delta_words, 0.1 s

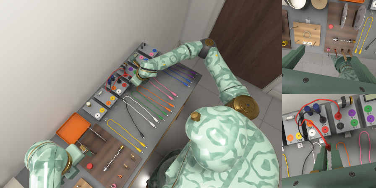R -32 832 503, -33 91 26, 59 -1 81, 11. L -223 660 54, 0 100 0, 67 0 74, 110. Base. Camera 974, 0 89 45, 100 0 0

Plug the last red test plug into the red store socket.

R left 19 down 15 near 9 tipaway 7 cw 7 tipleft 8 close 11 L right 0 B500500500
